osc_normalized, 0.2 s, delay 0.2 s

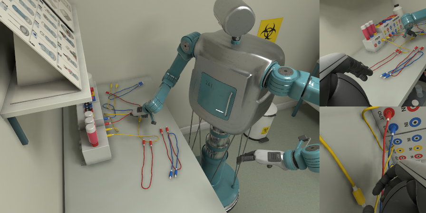R 312 -380 24, -40 -35 -85, 66 -75 0, 12, tips 18 28 106, 17 66 107, 6 44 74. L 292 327 250, -18 -34 -92, -64 75 -15, 96, tips 15 12 123, 21 -106 124, 4 -106 125. Base. Camera 920 491 978, -51 -58 -64, -75 66 0

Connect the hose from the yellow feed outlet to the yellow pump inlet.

[0.018, 0.010, -0.031, 0.000, 0.000, 0.028, 0.75, 0.000, 0.000, 0.000, 0.000, 0.000, 0.000, 0.000, 0.000, 0.000, 0.000, 0.000, 0.000, 0.000, 0.000, 0.000, -1.00, 0.000, 0.000, 0.000, 0.000, 0.000, 0.000, 0.000, 0.000, 0.000, 0.000, 0.000, 0.000]
